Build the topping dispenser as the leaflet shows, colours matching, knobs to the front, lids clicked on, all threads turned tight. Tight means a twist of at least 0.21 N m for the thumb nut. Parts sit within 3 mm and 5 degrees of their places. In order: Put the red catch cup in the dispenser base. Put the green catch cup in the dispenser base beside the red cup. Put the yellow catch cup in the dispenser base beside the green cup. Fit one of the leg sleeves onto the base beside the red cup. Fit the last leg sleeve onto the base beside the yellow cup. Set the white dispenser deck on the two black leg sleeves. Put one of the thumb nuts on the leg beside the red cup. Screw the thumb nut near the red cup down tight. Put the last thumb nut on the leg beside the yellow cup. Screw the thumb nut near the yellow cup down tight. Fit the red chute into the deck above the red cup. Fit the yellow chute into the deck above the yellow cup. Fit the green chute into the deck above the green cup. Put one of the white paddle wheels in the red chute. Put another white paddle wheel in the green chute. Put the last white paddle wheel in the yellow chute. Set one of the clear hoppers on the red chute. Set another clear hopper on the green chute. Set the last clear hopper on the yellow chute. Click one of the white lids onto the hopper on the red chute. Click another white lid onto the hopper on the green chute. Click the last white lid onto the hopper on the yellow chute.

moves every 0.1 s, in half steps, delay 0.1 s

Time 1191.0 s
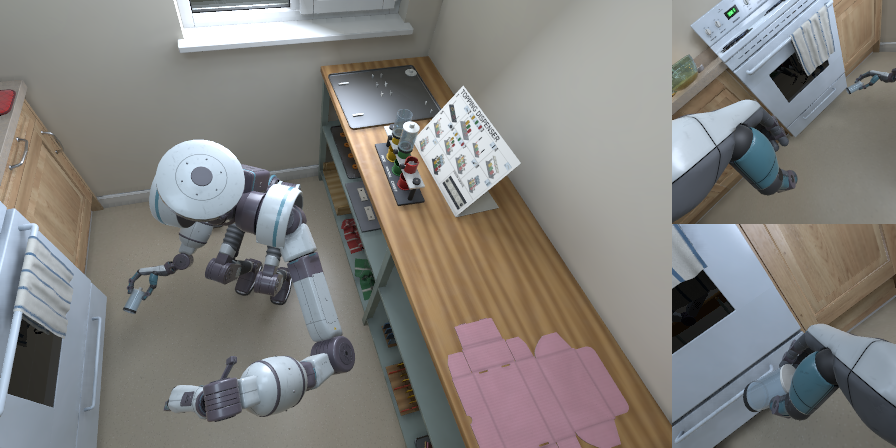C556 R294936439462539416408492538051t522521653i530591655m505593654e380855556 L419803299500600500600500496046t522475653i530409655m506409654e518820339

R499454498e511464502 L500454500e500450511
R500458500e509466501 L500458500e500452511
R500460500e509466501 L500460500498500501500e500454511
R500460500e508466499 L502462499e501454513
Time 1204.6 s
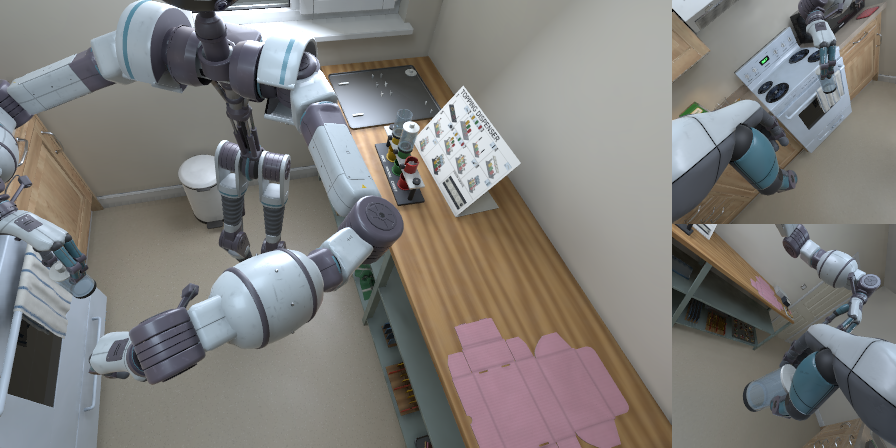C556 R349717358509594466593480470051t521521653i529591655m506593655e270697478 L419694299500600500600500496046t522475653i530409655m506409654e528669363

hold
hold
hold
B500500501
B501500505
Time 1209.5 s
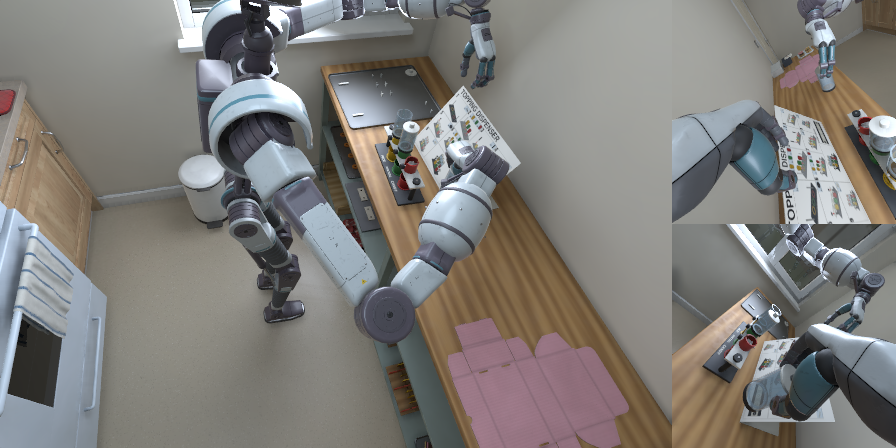C556 R608717454527594522482482597051t522521653i529591655m506593655e538696327 L627694545500600500456500590046t522475653i530409655m506409654e521669609

B504499531
B503499527
B503500522
B502500516
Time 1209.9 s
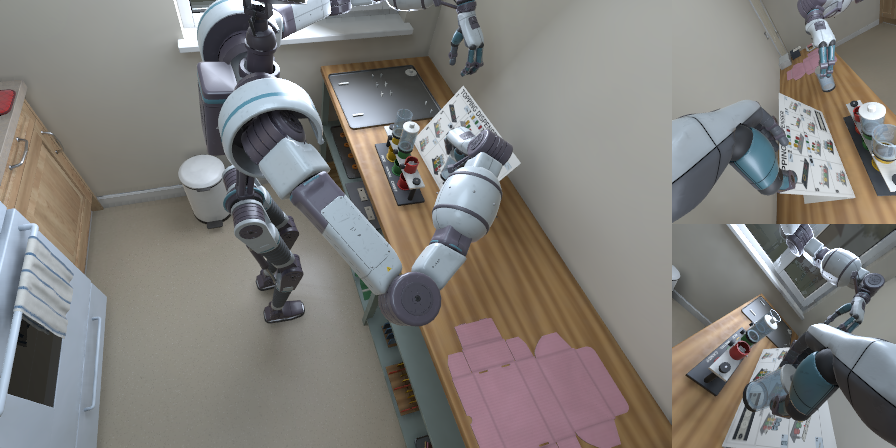C556 R610717469524594524474482595051t522521653i529591655m506593655e552696336 L621694560500600500448500586046t522475653i530409655m506409654e508669615

B501500510
B501500505
hold
hold
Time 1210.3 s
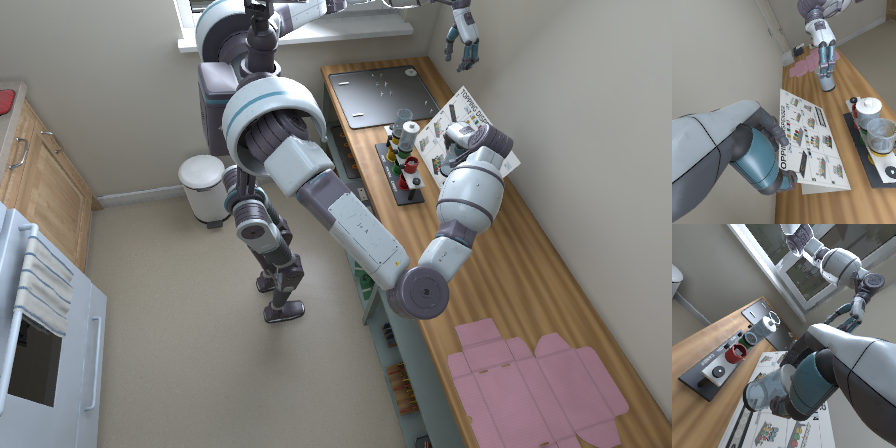C556 R611717473524594525471482594051t522521653i529591655m506593655e557696340 L619694565500600500446500584046t522475653i530409655m506409654e504669617

hold
hold
hold
R497494503500494500500
R492490507500486500500
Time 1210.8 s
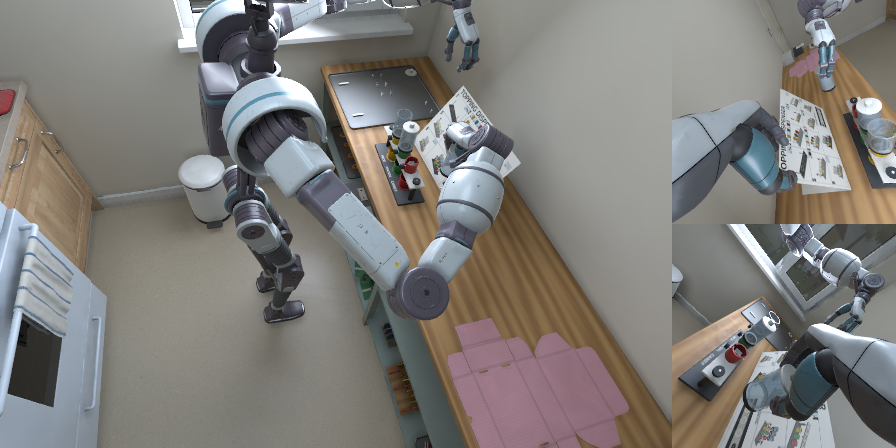C556 R611717473524594525471482594051t522521653i529591655m506593655e557696340 L619694565500600500446500584046t522475653i530409655m506409654e504669617

R484494515500476500500
R475500525500468500500
R472506528500464500500
R472508528500462500500
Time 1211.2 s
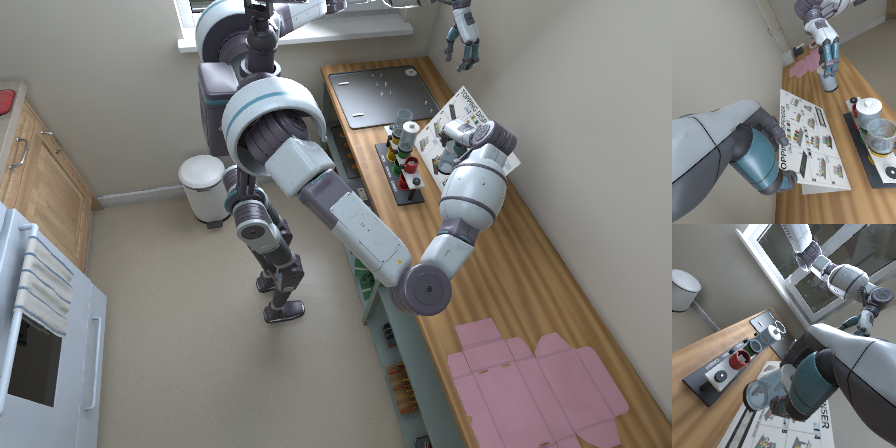C556 R607716476520594529456482588051t522521653i529591655m506593655e560699344 L619694564500600500446500584046t522475653i530409655m506409654e504669617

R472510528500462500500
R472512528498464501500
R472512526498464501500
R472512528500464500500
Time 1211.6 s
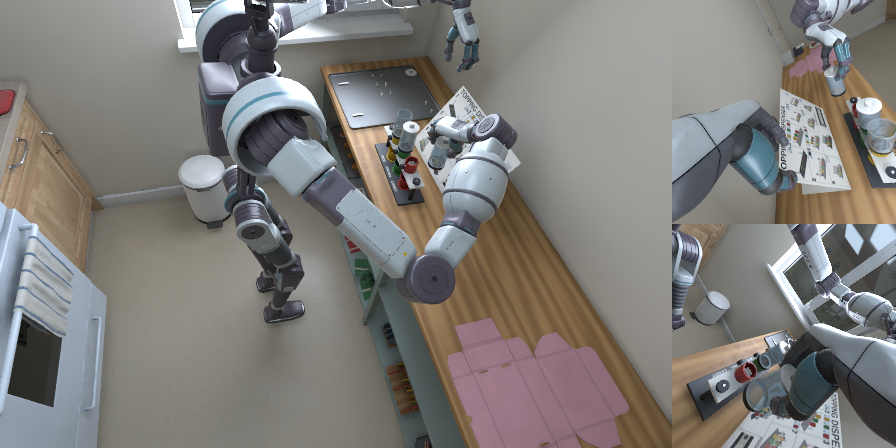C556 R601718482511594533434482573051t522521653i529591655m506593655e566704354 L619694565500600500446500584046t522475653i530409655m506409654e504669617

R472512528499464498500
R472512528497464499500
R472512528498464501500e527506552
R472514528500464500500
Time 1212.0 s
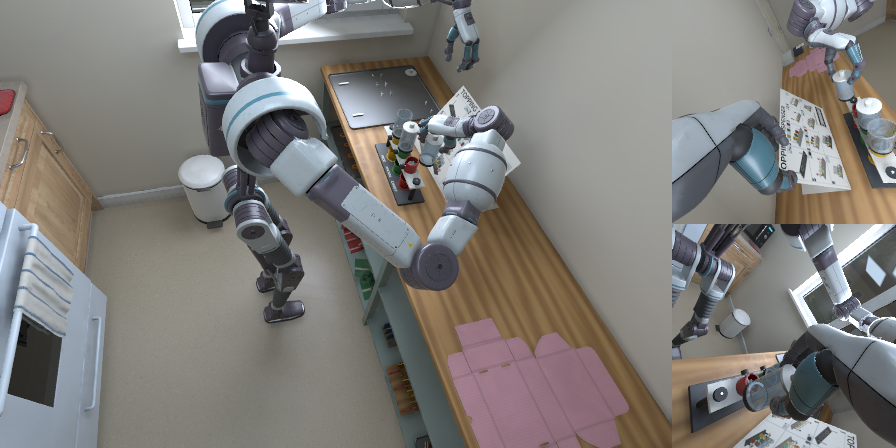C556 R594721488503594535417483552051t522521653i529591655m506593655e571707364 L619694565500600500446500584046t522475653i530409655m506409654e504669617

R474516527500464500500
R475518525500464500500
R482520520498474501500
R488520513498484501500
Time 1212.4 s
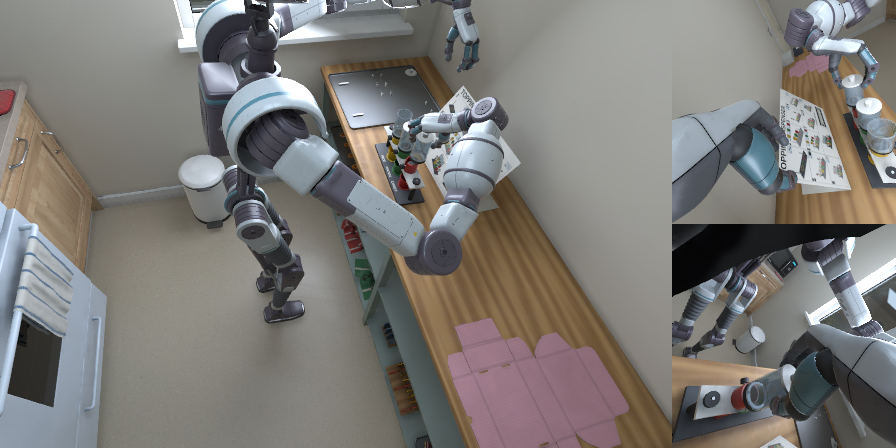C556 R588724494493593535406483528051t522521653i529591655m506593655e575709376 L619694565500600500446500584046t522475653i530409655m506409654e504669617

R493512505
hold
hold
hold
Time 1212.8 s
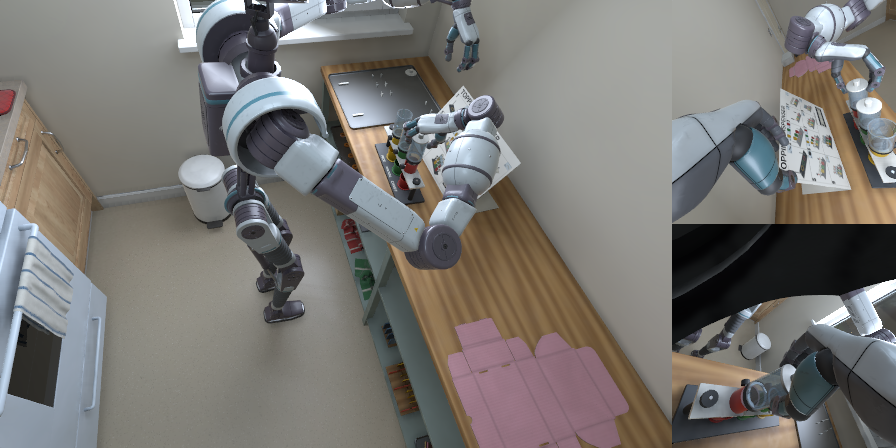C556 R586727495490594534404482521051t522521653i529591655m506593655e576711379 L619694565500600500446500584046t522475653i530409655m506409654e504669617

R500508500
R498518501
R497520499
R499516498502500499500
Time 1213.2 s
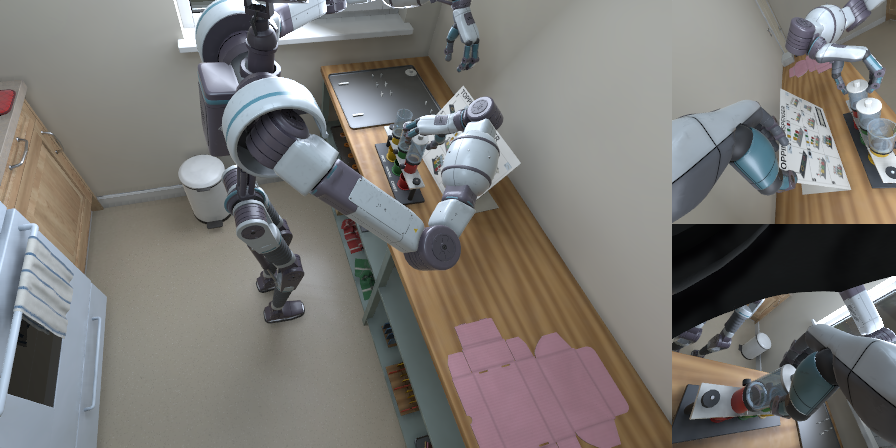C556 R586729495490594534404482522051t522521653i529591655m506593655e575712379 L619694565500600500446500584046t522475653i530409655m506409654e504669617

R500512500
R500512500
R500508500
hold
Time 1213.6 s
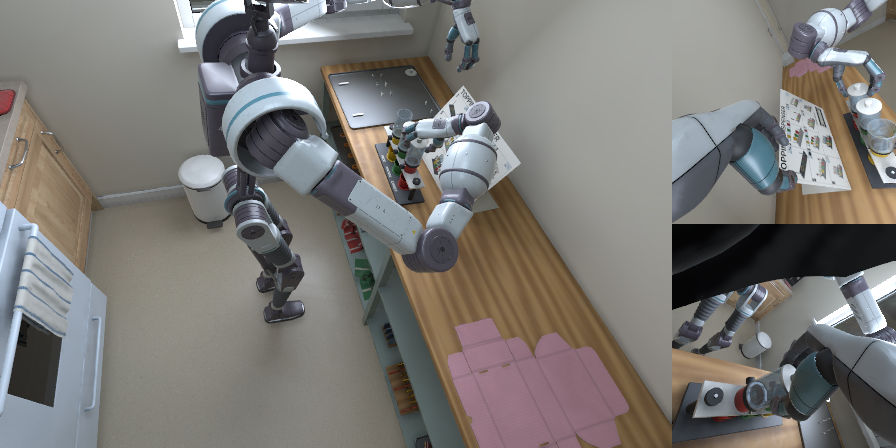C556 R586732495491593535404482521051t522521653i529591655m506593655e574713378 L619694565500600500446500584046t522475653i530409655m506409654e504669617

hold
hold
Rt500514498i500490498m501495498
Rt500505500i500497500m500498500
Rt500499500i500501500m500501500
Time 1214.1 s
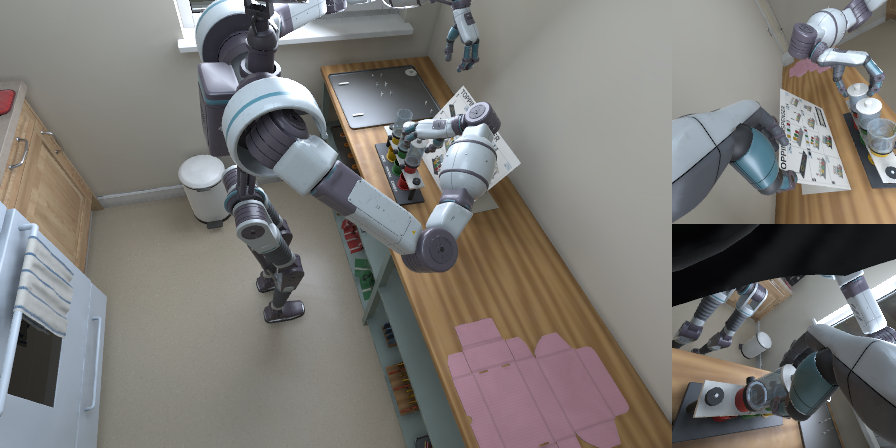C556 R586732495491593535404482521051t521521653i530591655m506593655e574713378 L619694565500600500446500584046t522475653i530409655m506409654e504669617

hold
Rt501500500i500501500m500501500
Rt501500500i500501500m500501500
Rt501497500i500503500m500503500
Rt500494500i500509500m500507500
Rt500491500i500511500m500509500
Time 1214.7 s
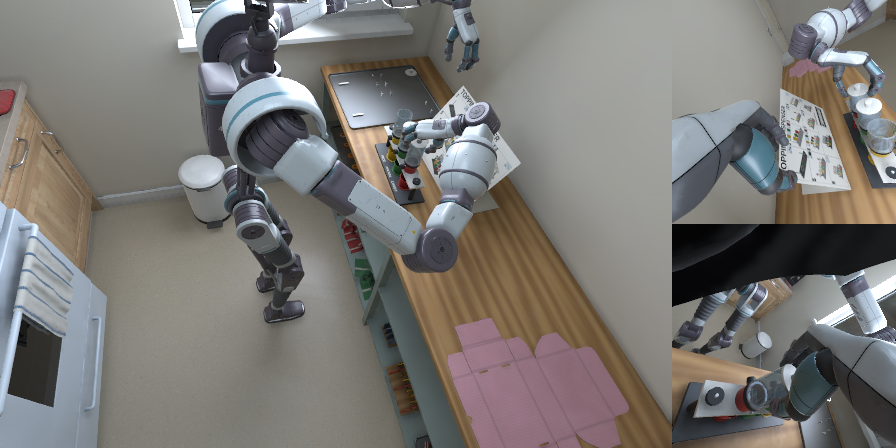C556 R586732495491593535404482521056t522519653i530594655m506596655e574713378 L619694565500600500446500584046t522475653i530409655m506409654e504669617

Rt500490500i500511500m500510500
Rt500491500i500509500m500509500
Rt500495500
hold
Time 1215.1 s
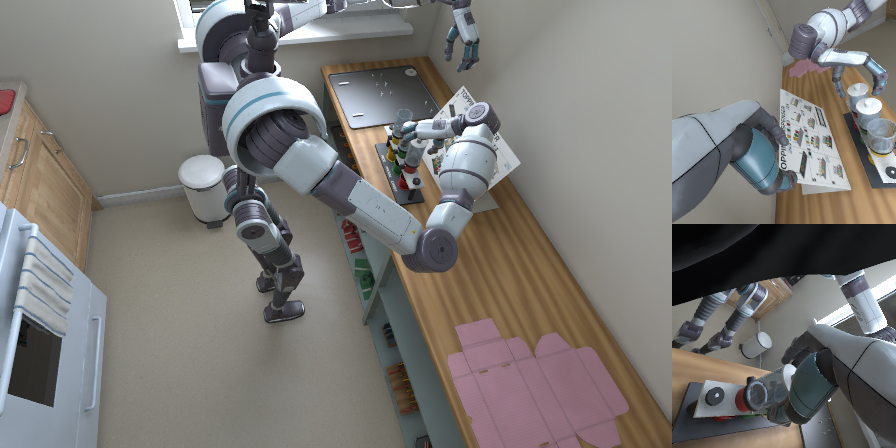C556 R586732495491593535404482521079t522508653i530607655m506608655e574713378 L619694565500600500446500584046t522475653i530409655m506409654e504669617

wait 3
R500498500
R499486498
R501470497
R502456495
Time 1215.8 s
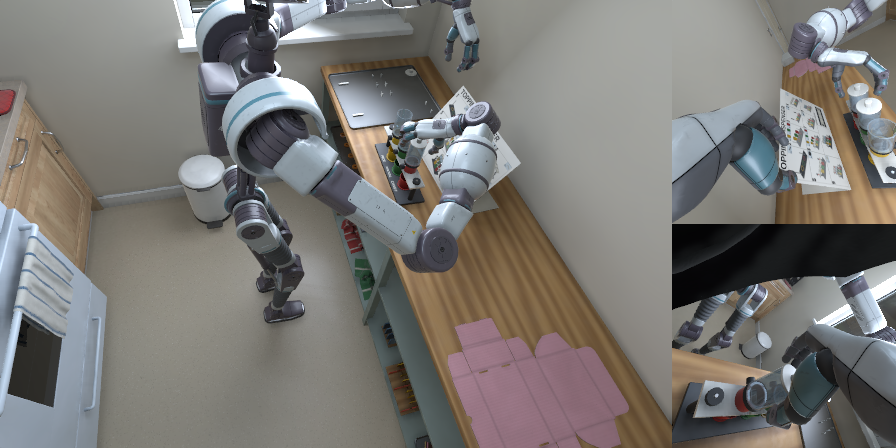C556 R586731495491593535404482521084t522506653i530610655m506610655e574713378 L619694565500600500446500584046t522475653i530409655m506409654e504669617

R502448495e513474499
R503434492e517468500
R506424489e518464502
R519430488496508501500
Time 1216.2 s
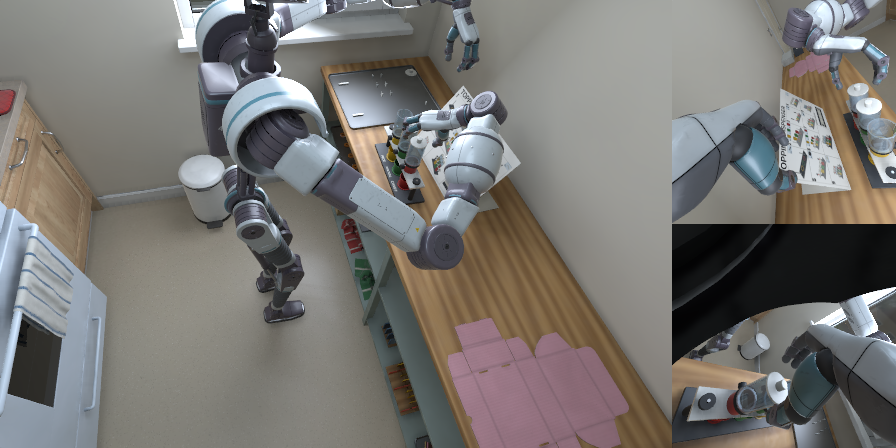C556 R587720494491593535404483522084t522506653i530610655m506610655e577708378 L619694565500600500446500584046t522475653i530409655m506409654e504669617

R534442489494516502500
R547462488491524504500
R553472488489532504500
R560478488488536502500
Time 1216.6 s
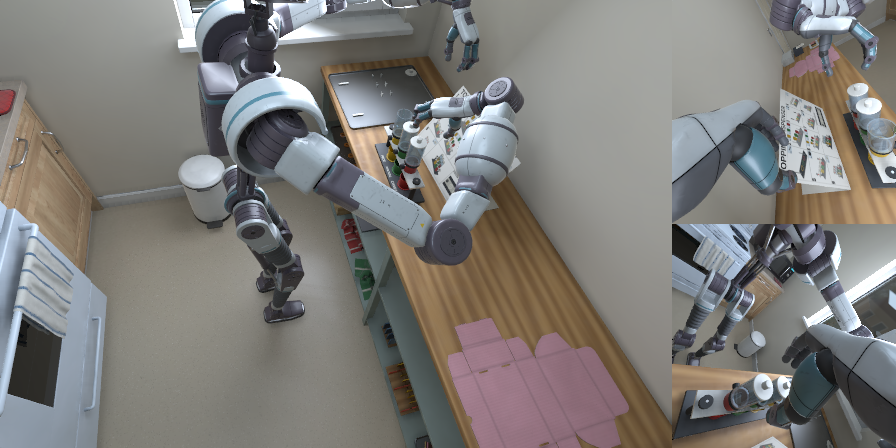C556 R593708491493595531407482532084t522506653i530610655m506610655e580701378 L619694565500600500446500584046t522475653i530409655m506409654e504669617

R561478487488536502500
R561480487488534502500
R562480489488534502500e508468493
R565480490488534502500
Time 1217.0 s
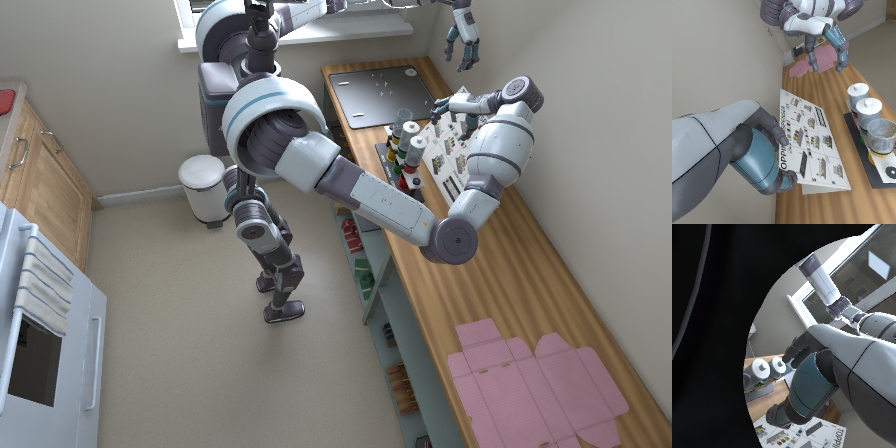C556 R606703488497597524419484557084t522506653i530610655m506610655e581696376 L619694565500600500446500584046t522475653i530409655m506409654e504669617

R564480488487534501500
R564482488487534501500
R564480488488536502500
R562480489488536502500
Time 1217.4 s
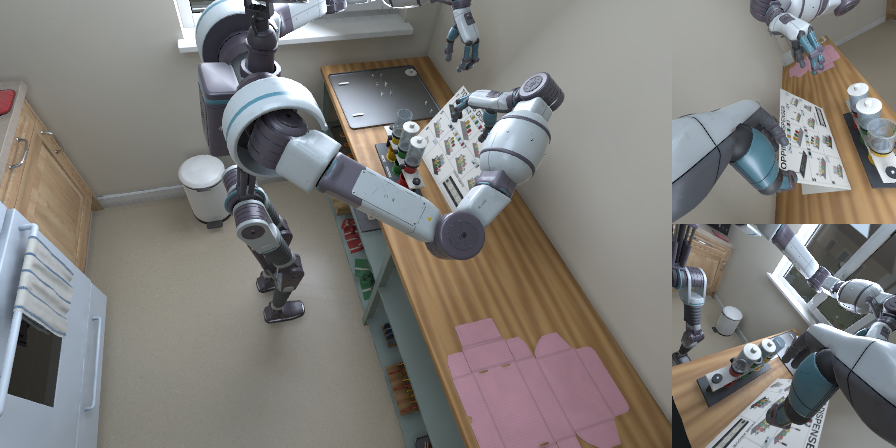C556 R620699485500599514436489576084t522506653i530610655m506610655e583689375 L619694565500600500446500584046t522475653i530409655m506409654e504669617

R561480487487534501500
R562480489487534501500
R562480489489532500500e510468505
R548486492492526501500e508472503
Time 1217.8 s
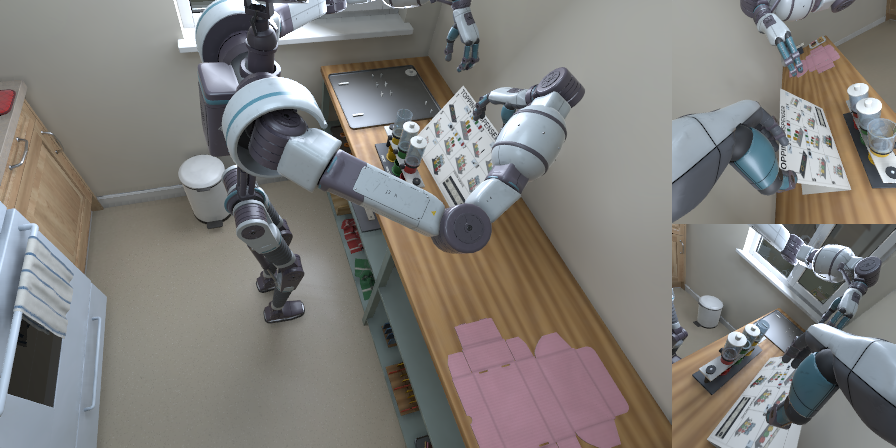C556 R634695482500600505458496591084t522506653i530610655m506610655e585684377 L619694565500600500446500584046t522475653i530409655m506409654e504669617

R534490493494518500500
R516494498497510499500
R504498499
hold
